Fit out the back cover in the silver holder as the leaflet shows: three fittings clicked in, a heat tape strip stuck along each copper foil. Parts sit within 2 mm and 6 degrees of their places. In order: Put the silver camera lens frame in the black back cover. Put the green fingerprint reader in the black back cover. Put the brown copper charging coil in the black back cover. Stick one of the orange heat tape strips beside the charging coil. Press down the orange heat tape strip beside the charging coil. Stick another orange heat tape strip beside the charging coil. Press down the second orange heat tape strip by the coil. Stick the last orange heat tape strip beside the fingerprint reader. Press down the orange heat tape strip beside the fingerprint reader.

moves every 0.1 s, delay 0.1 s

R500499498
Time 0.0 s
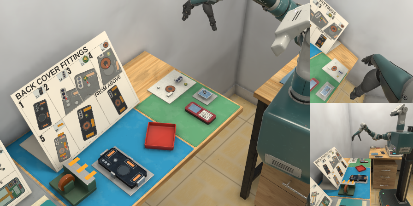C545 R534747606499600500417499556096t515488623i521606624m504606625r487607622l472604602e622745599

R500497498
R500490499e502491500
R500482499e502483500
R501475498e500479500
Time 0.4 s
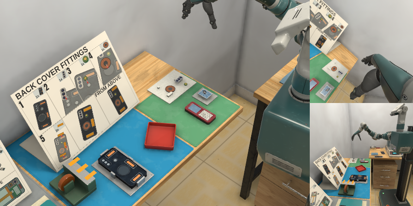C545 R533743607499600500417499556096t515488623i521606624m504606625r487607622l472604602e622741599

R501475498e499480500
R500477498e500480500
R500480498e502480500
R500482498e502482500
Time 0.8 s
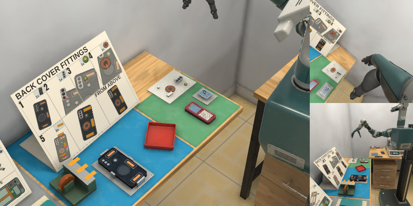C545 R534733606499600500417499556096t515488623i521606624m504606625r487607622l472604602e621732599

R500484499e502484499
R500486499e504483499
R500490498e505487499
R501496498
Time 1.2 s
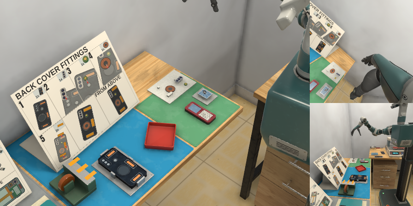C545 R533727606499600500417499556096t515488623i521606624m504606625r487607622l472604602e622725599

hold
hold
hold
hold
B501505496
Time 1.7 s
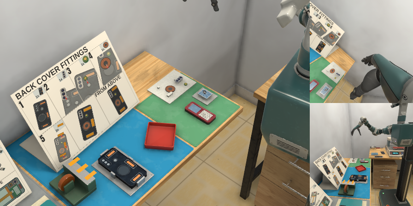C545 R534727606499600500417499556096t515488623i521606624m504606625r487607622l472604602e622725599

B504518486
B509533474
B513545465
B514550463
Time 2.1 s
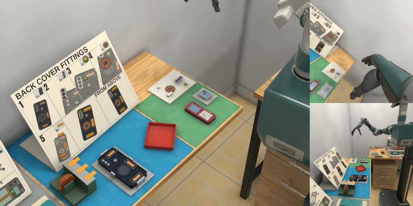C545 R534727604499600500420499561096t515488623i521606624m504606625r487607622l472604602e620725589

B512546466
B509534474
B505518485
hold
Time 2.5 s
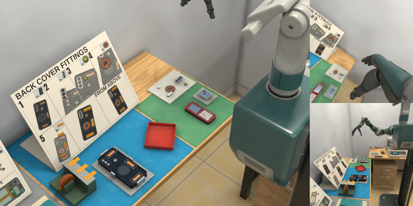C545 R531727596500600501426499568096t515488623i521606624m504606625r487607622l472604602e619725576

hold
hold
hold
hold
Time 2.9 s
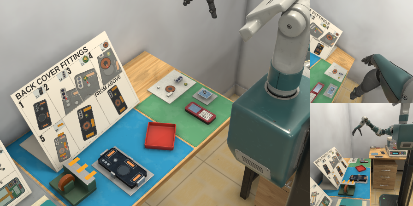C545 R533727598499600500427499568096t515488623i521606624m504606625r487607622l472604602e619725577

hold
hold
hold
hold
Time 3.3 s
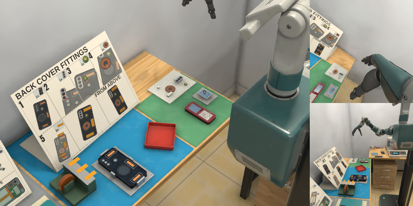C545 R532727597499600500426499568096t515488623i521606624m504606625r487607622l472604602e618725577

hold
Rm500498500
Ri498500500m500481499r500489501l500498501
Ri496500500m500456485r500458494l502476507
Ri495500500m502445462r502436467l506446496
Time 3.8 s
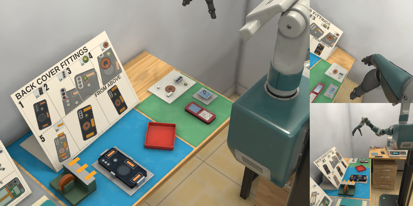C545 R532727597499600500427499568096t515488623i520606624m504595625r487600622l472602603e618725577

Rm502458456r503449447l507439468
Ri498500500m502482468r502476456l504462454
Rl502488463
Rm500499494l500500483
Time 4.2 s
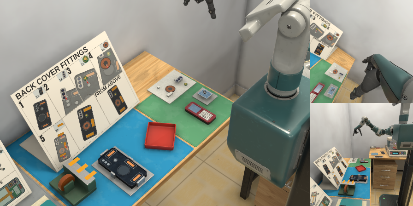C545 R532727597499600500427499568072t515488623i516604624m506544580r490540572l478538570e618725577

Ri500499500m500500496r500501495l501500494
R502505497t500506501i500494501
R504513494499501500500t500511501i500489501m500500498
R507521493493505503500t500512501i499485498
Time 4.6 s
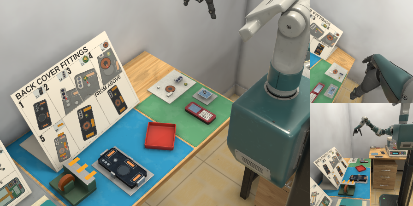C545 R532729597499600500427499568067t515491624i516601625m506544575r490540567l479539560e621726576

R509526493485510506500t500511499i499486492
R510525494479514507500t500511494i500487485
R508520496476516507500t500513485i501489485
R506517497475518507500t501511484i502490491
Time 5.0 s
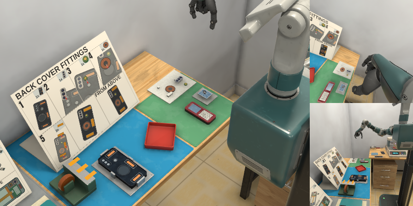C545 R536739594489597477438511578040t515507621i515581614m506544574r490540566l479539559e630727572

R506515498476519507500t501508488i502490497
R506515497476519507500t501510494i501494499
R507514497476519506500t501510498i501495500
R507516496477519505500t499502499i500496499
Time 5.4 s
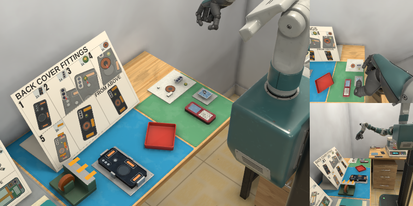C545 R537746592469581450458536583022t517520607i517570608m506544574r490540566l479539559e638725568

R507518495477519504500t500503499i501492497m500500497r500500497l500501498
R507519495477520504500t500500501i500499500m501500500r500499500l500501500
R507520495477521503500t501502500m500500501l500500501
R506521495477521502500t500502500i500500501r500500501l500500501
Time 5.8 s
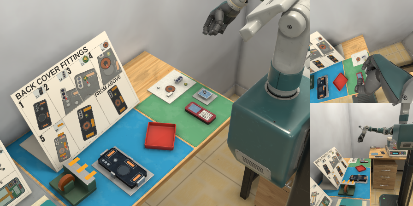C545 R540753591447557438479562575016t517524606i518566607m506544573r490540565l479540559e646720564

R505521496477521502500t500502500i499501501
R504520496478521502500
R503520497478521502500
R501519497478521502500i500501500
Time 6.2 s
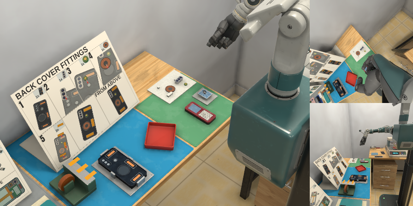C545 R541761590426534442497585553015t517526607i517567608m506544574r490540566l478539559e649714562

R500518498478521501500
R500516497478521501500
R499513497478521502500
R499511498478522502500
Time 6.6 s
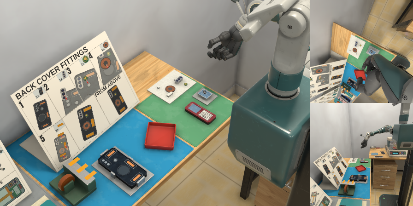C545 R540768590409515460507597521015t517526607i517568608m506544574r490540566l478539559e650712561

R498511498478522502500
R497511498478521502500
R496511499478521502500
R496511499478521502500
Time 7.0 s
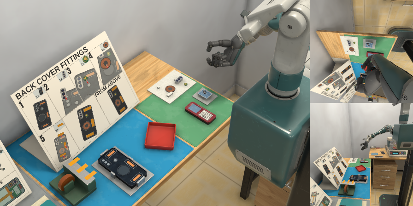C545 R539773591401503489504599486015t517526607i517568608m506544574r490540566l478539559e650712561

R495511499477521502500
R494510500477521502500
R493509500478521503500
R493509501478520503500
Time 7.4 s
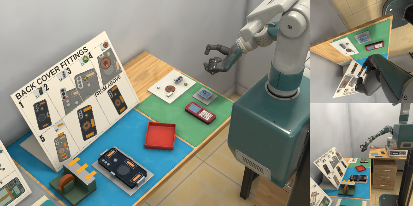C545 R537777593402501521491588454015t517526607i517568608m506544574r490540566l478539559e650715561

R492509501477520503500
R491509502477520503500
R491509502477520502500
R491508503477520502500
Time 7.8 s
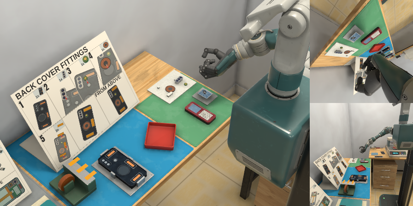C545 R534782595413508548469567432015t517526607i517568608m506544574r490540566l478539559e649721562

R490508503477520503500
R490508503477521503500
R490508503477521503500
R490507504477520503500
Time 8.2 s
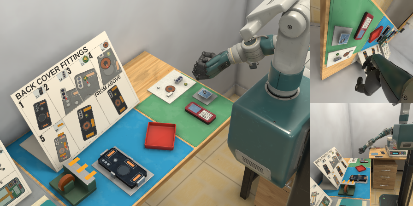C545 R531787598430525567445540427015t517526607i517568608m506544574r490540566l478539559e646725563

R490507504477519502500
R490507505478519502500
R490507505477521503500
R490508505477521502500
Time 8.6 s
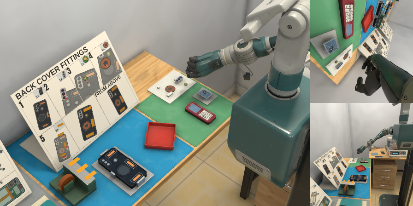C545 R528790601446543572426517435015t517526607i517568608m506544574r490540566l478539559e641724567

R491508506477521502500e485503508
R491507506477521502500e487506506
R492507505478521502500e487505506
R492505505479522502500
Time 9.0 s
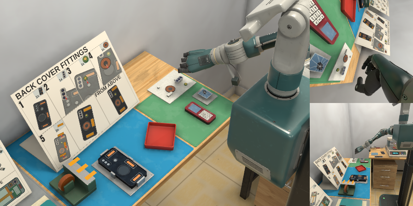C545 R525796604469569565407493464015t517526607i517568608m506544574r490540566l478539559e633726571

R493504504479522502500
R494504505479522501500
R495503505479523501500
R495503504479523501500
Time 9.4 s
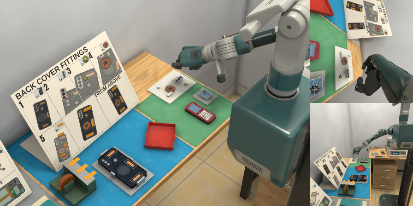C545 R522799606486587547401484500015t517526607i517568608m506544574r490540566l478539559e627727573

R495503504479523501500
R496503504480523500500
R497503504480523500500
R495508506482521500500
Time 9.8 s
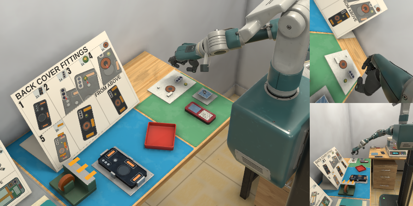C545 R521801607497598520409489539015t517526607i517568608m506544574r490540566l478539559e621729575

R491519509485518499500
R490524510490512499500
R492522507495506500500
R496514503e489504501
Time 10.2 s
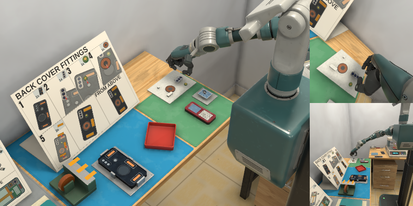C545 R517809610500600500420500560015t517526607i517568608m506544574r490540566l478539559e612733576

R499505500
hold
hold
hold
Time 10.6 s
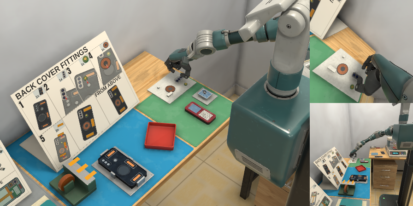C545 R517812611500600500420500560015t517526607i517568608m506544574r490540566l478539559e611733577

hold
R500498498
R500498497
hold
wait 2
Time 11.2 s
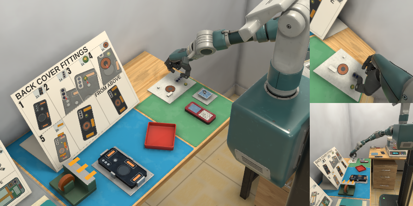C545 R517812611500600500420500560015t517526607i517568608m506544574r490540566l478539559e611733577

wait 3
R502506498
R504512497
R504512497
R503509498
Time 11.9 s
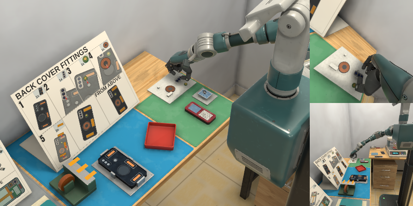C545 R518816610500600500420500560015t517526607i517568608m506544574r490540566l478539559e612734576

R501507498
R500506498
hold
hold
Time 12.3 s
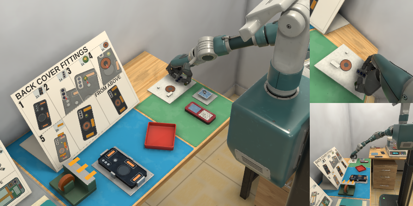C545 R518818610499600500420499560015t517526607i517568608m506544574r490540566l478539559e611736576

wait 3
R501501499
hold
hold
Rt501503500i500498500
Rt500505500i500495500
hold
Rt500503500i500496501
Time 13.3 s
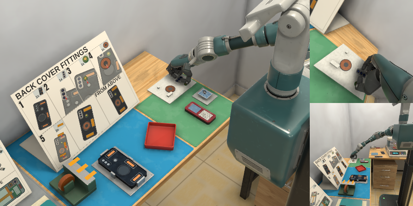C545 R518818610499600500420499560010t517529607i518565607m506544574r490540566l478539559e611736576

Ri500496501
Rt500501500i500496501
Rt500502499i500495500
Rt500503500i500495500
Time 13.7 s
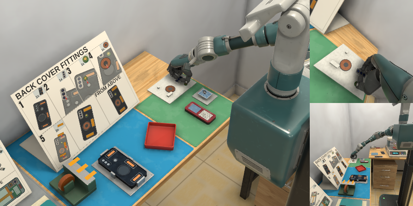C545 R518818610499600500420499560006t517532607i518561608m506544574r490540566l478539559e611736576

Rt500500499i500499499
Rt501502498i501497498m500500498r500500498l501500499
Rt501503498m500500497r500500497l501500497
Rm500500497
Ri500496499m500500497r500500497
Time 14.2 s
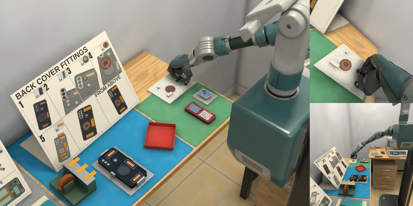C545 R518818610499600500420499560005t518532606i519560607m506544572r490540564l479540557e611736576

Rm500500497r500500497l500500498
Rm500500497l500500498
R500500498m500500497r500500497l500500498
R500495498m500500497l500501498
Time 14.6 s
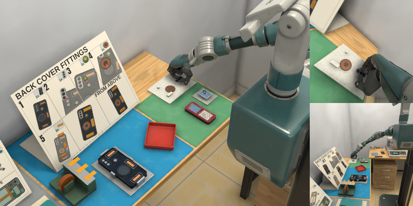C545 R518818610499600500420499560005t518532606i518560607m506544568r490540561l479540555e611736576

R500490498
R498483497500499500500m500501498r500501499l500501498
R496479492500497500500
R490481483500492500500
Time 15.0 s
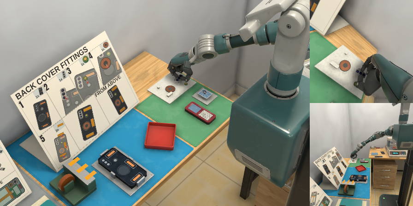C545 R518814609500600500420500560005t518532606i518560608m506544565r490540559l478541553e613733576

R483487472500488500500m500500499r500501499
R477493462500485500500
R473497457500483500500e483500503
R472499454500482500500
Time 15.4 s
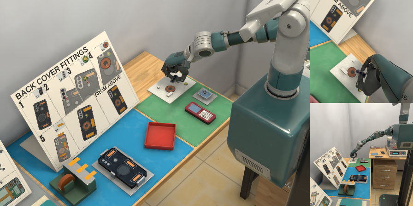C545 R510809597500600500410500543005t518532606i518560608m506545564r490541558l478541552e608733577

R471499454500482500500
R472500454500482500500
R472499454500482500500
R473499454500482500500e472502500
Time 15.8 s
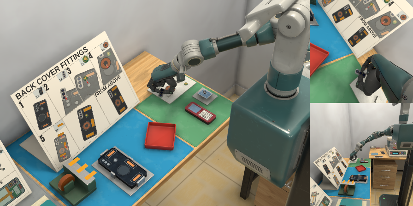C545 R497809578500600500402500517005t518532606i518560608m506544564r490541558l478541552e598735578

R473500455500482500500e469502499
R472499455500482500500e468501498
R472500454500482500500
R472499454500482501500
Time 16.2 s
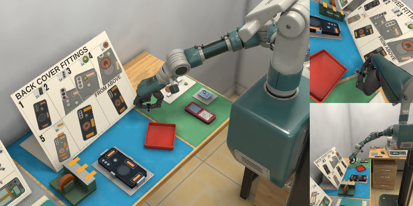C545 R485809558500600501400500490005t518532606i518560608m506544564r490541558l478541552e584736576

R472500454500482500500
R472499455500482500500
R472499455500482500500
R472499455500482501500e461503484
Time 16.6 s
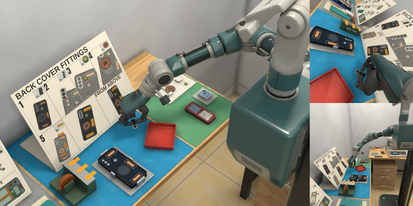C545 R473809539500600501407501463005t518532606i518560608m506544564r490541558l478541552e567738572

R472499454500482501500e461504481
R472499455500482500500e461506477
R473500456500483500500e461509473
R476502461500484500500e467509473
